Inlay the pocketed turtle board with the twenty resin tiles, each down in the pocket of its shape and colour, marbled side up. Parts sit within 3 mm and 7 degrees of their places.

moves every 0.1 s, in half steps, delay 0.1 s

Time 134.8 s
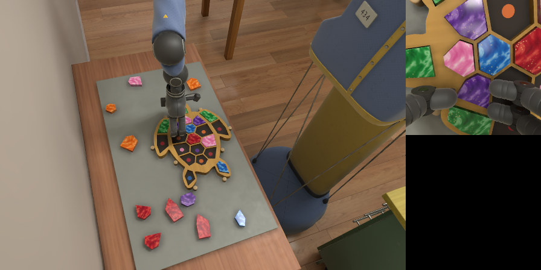C558 R493732402500600497518497402036t500469659i515528660m485528660e486606504

R468466509500510500500e503482515
R442474518500518500500e506488523
R416484526500524500500e507492528
R397492530500528500500e506496523
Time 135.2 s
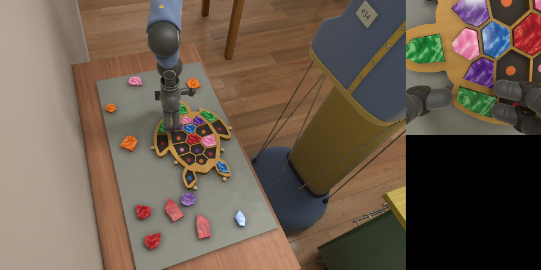C558 R486726404500600497511497401046t500465659i515533660m485534661e487602507

R389496533500530500500e506502521
R386496535500530500500e504504513
R384496534500532500500e501500504
R387502533500532502500
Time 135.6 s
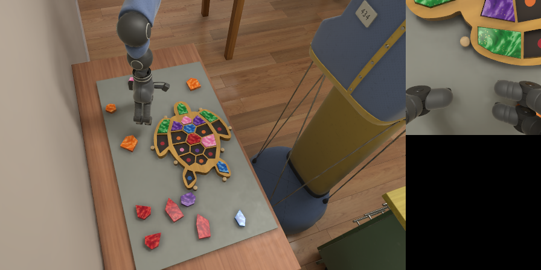C558 R463726411501600497490497401047t500464659i515533660m485534661e488601512

R389506533502532502500
R401510531502528502500
R414518525500524502500
R438526519500516502500
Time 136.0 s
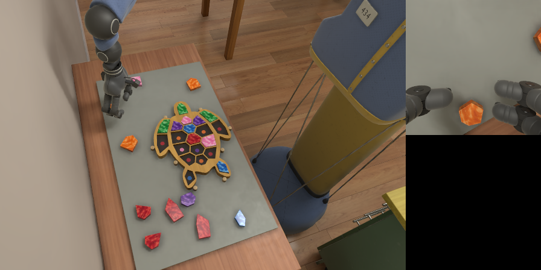C558 R440727418501600498468498405047t500464659i515533660m485534660e487602510

R463528512502510502500
R485528505e497514483
R498526500
R502516498500500502500
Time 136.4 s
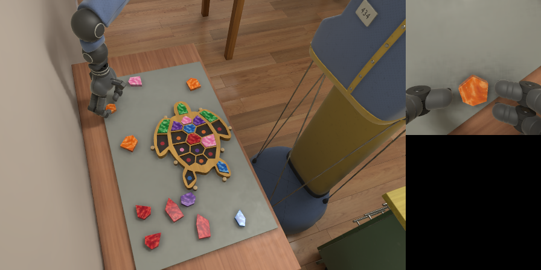C558 R430734422500600498460498408047t500464659i515533660m485534660e487606507

hold
hold
hold
hold
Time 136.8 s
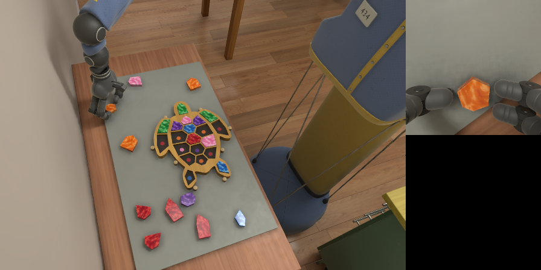C558 R430736422500600498460498408047t500464659i515533660m485534660e487607507

hold
R505496497
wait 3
R502496500t500504500i500495500m500496500
R502494500500502502500
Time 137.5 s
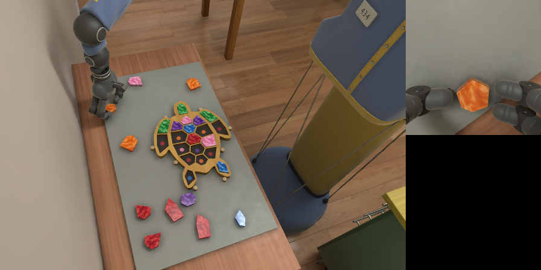C558 R430736421500600498460498408047t500464659i515533660m485534660e487607507

R502494500i500495500m500495500
Rt500506500i500495500m500495500
Ri500495500m500495500
Ri500495500m500495500
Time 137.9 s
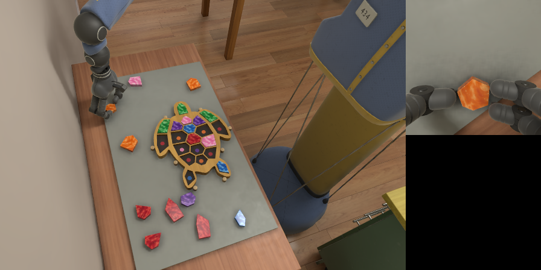C558 R430736422499600497459497409037t500469659i515528660m485529660e487607507

Rt500498500i500499500m500495500
Rt500499499m500499499
Rt500502498i500498499m500499499
Rm500499499
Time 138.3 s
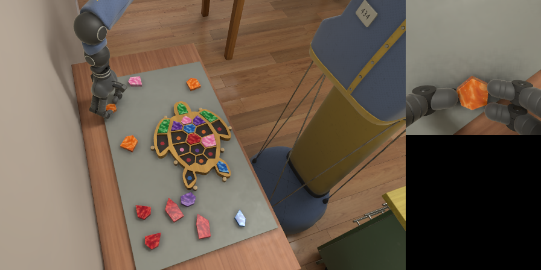C558 R430736422499600497459497409032t500470659i515525660m485525660e487607507

Rt500504499i500496499m500497499
R502494498
R502484498t500505499
R505470497500498500500
R518458491500486500500
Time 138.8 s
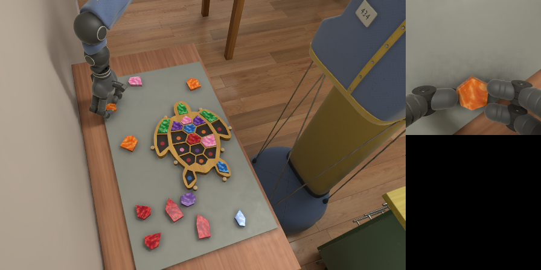C558 R430735422499600497459497409031t500471659i515525660m485525660e487606508

R534454480500472500500
R559458464500450500500
R580468451502432500500e497472485
R596482442502418500500e491474472
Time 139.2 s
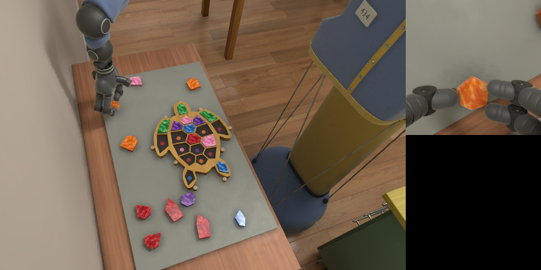C558 R436727417499600497478497403031t500471659i515525661m485525660e487602509

R601492437502412500500e490484466
R603496433500410498500e489488459
R607500436500408498500e490486454
R605496435500408498500
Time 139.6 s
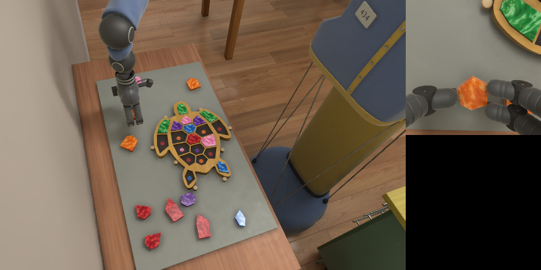C558 R456725405501600498539498408031t500471659i515525661m485525660e485597503

R605498437500410498500
R605498433500410498500
R605498435500408500500e490484429
R605498435500410500500e494482420
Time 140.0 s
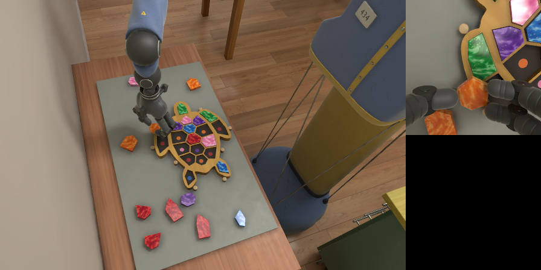C558 R478725391503600499588497452031t500471659i515525661m485525660e483594491

R605496433500410498500e495486412
R609504436502408498500e495494412
R601496437500410500500e500486411
R593506443500420500500e503498413
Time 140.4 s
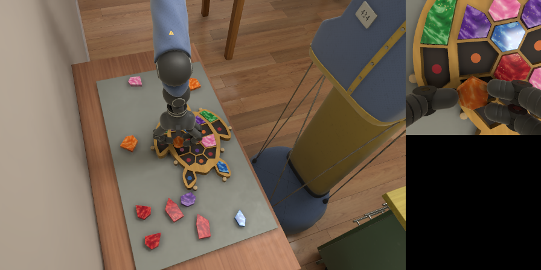C558 R499725378503600501599497516031t500471659i515525661m485525660e482590472

R579510453500432500500e505504426
R555506467500452498500e506502446
R536510478500470498500e502504468
R518506489500486500500
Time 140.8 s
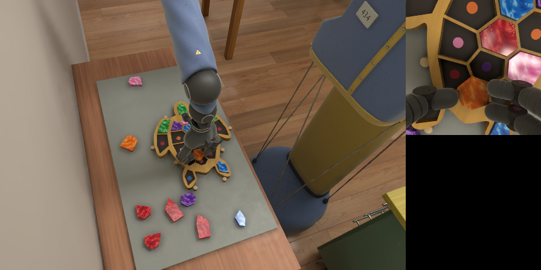C558 R515727368502600503579497561031t500471659i515525661m485525660e483589456

hold
hold
hold
R502496498498500500500
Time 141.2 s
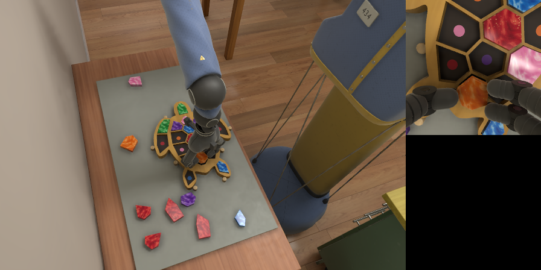C558 R517728367502600503575497566031t500471659i515525661m485525660e483589453

R505500497498498498500
R505506497500496498500
R502508498
R502508498
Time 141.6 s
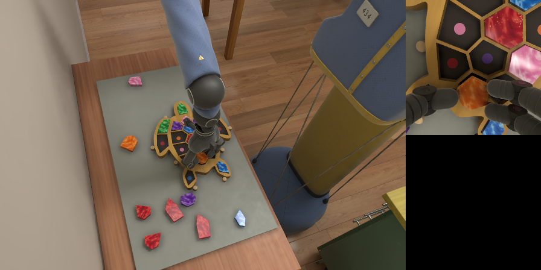C558 R517729366503600502574496567031t500471659i515525661m485525660e483590453

R502508500
R502510500
R502510500
R504508499
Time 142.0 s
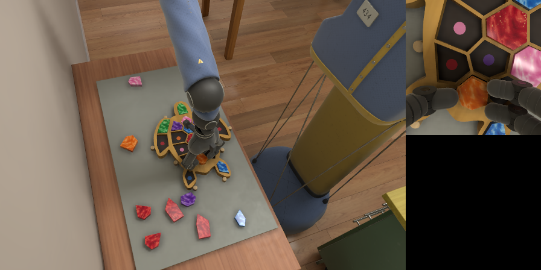C558 R517731366503600502574496567031t500471659i515525661m485525660e483591453

hold
hold
R502498498
hold
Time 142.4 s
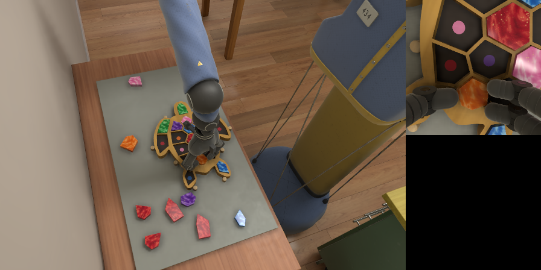C558 R517732366503600502574496567031t500471659i515525661m485525660e483592452

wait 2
R502496498t500502499i500498499m500499500
R502492498t500499500i500499500m500499500
R502484500t500498500i500502500m500502500
R500476498t500497500i500503500m500503500
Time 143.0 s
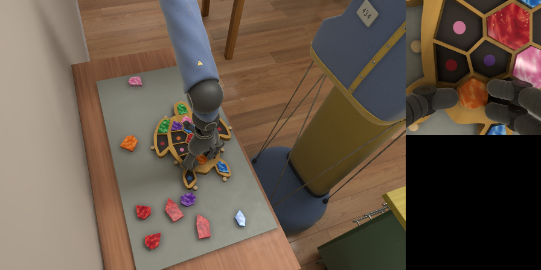C558 R517732366503600502574496567031t500471659i515525661m485525660e483592452

R495470485500506500500t500494500i500508500m500507500
R486468467500512500500t500493501i500510501m500509501
R472476440500522500500t500495501
R459488420500530500500i500504501m500505501e509502447
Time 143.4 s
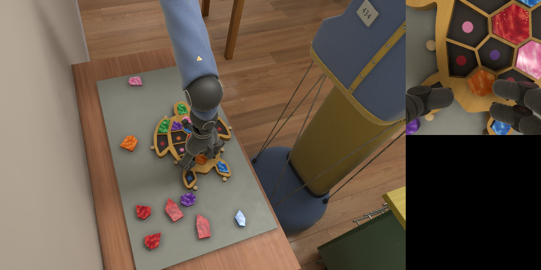C558 R515726362503600502578496563046t500464660i515533661m485532661e483589452

R450496402500536500500
R446496395500538502500
R446496395500540502500
R446496395500542502500
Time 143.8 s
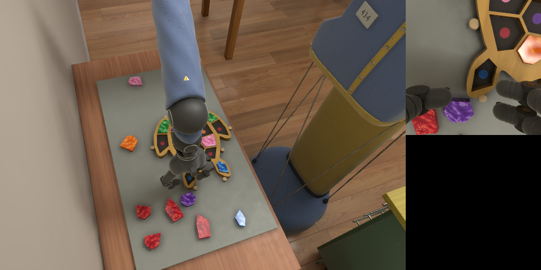C558 R504726342504600502591496541050t500463660i515535662m485535661e485591439

R446498395500540502500
R444498394500540502500
R446502395500540502500e534526411
R447506397499540504500e539528405
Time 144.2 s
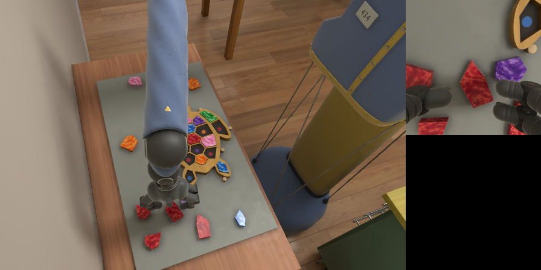C558 R491726320505600501599495512050t500463660i515535662m485535661e490596422

R453512408499536504500e542536410
R461516422497530504500e540538422
R471524444497522504500
R486534467500514502500
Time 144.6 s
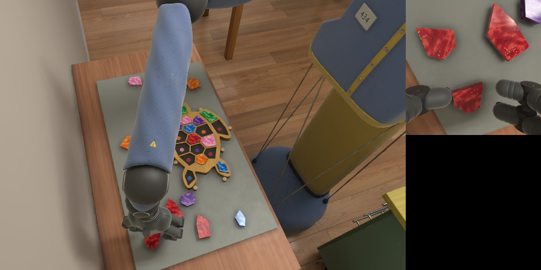C558 R481728302504600500599496488050t500463660i515535662m485535661e498602404

R492534486
R497528495
R502516500
R504504501
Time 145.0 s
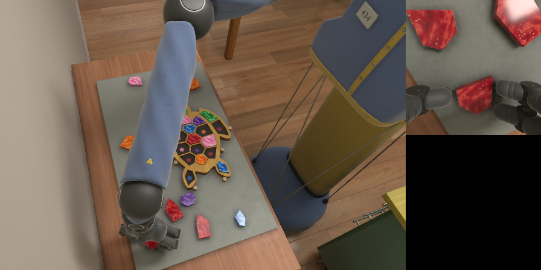C558 R480736299504600500599496483050t500463660i515535662m485535661e502608397

hold
hold
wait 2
R504500501
hold
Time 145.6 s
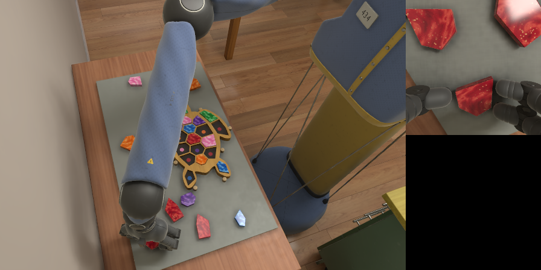C558 R480736299504600500599496484050t500463660i515535662m485535661e502609397

hold
hold
R502496500500498502500t500506498i500495498m500495498
R502496500500496502500
Rm500496499
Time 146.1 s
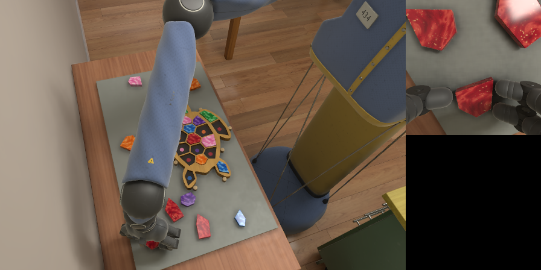C558 R480736299503600500599497485045t500466659i515533661m485533661e502609398

R504498501t500505500i500495500m500495500
Rt500506500i500495500m500495500
Rt500501500i500499500m500499500
Rt500502498i500499499
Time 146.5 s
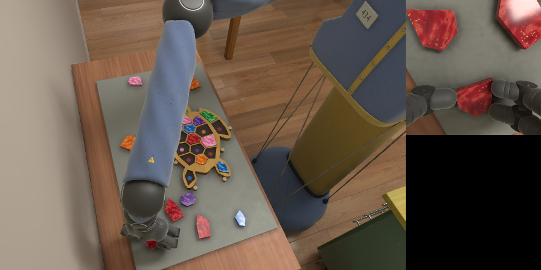C558 R480736299503600500599497485037t500469660i515529660m485529660e502608398

Rt500503498i500498499m500499499
hold
R504496501m500498500
R504486501
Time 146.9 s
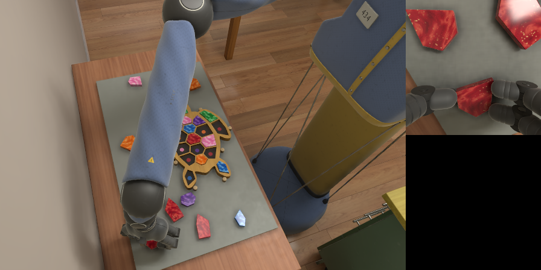C558 R480736299503600500599497485037t500469659i515530660m485530660e502608398

R504472501500498500500t500504498
R508458514500486500500i500497499m500497499
R512454533500472500500
R522460559500450500500
